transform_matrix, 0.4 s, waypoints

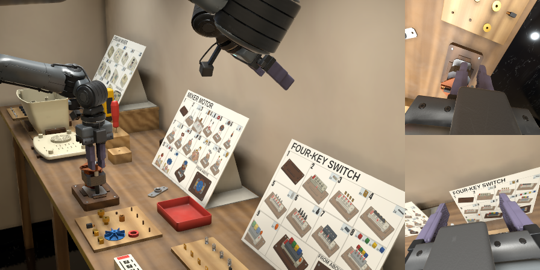R 471 -281 477, 74 -16 -65, -28 -95 -9, 94. L 333 264 149, 1 1 -100, -100 8 0, 20. Base. Camera -417 -1061 720, 63 72 -31, 75 -66 0
right matrix: 0.609 -0.284 0.741 0.471 -0.256 -0.954 -0.155 -0.281 0.751 -0.095 -0.653 0.477; gripper: 0.094
left matrix: -0.077 -0.997 0.005 0.333 -0.997 0.077 0.008 0.264 -0.008 -0.004 -1.000 0.149; gripper: 0.020
base: 0.000 0.000 0.000

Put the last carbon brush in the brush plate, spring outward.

right matrix: 0.609 -0.283 0.741 0.471 -0.255 -0.954 -0.155 -0.281 0.751 -0.094 -0.654 0.476
left matrix: -0.772 -0.635 0.007 0.296 -0.635 0.772 -0.002 0.220 -0.004 -0.006 -1.000 0.105
base: 0.000 -0.001 0.001
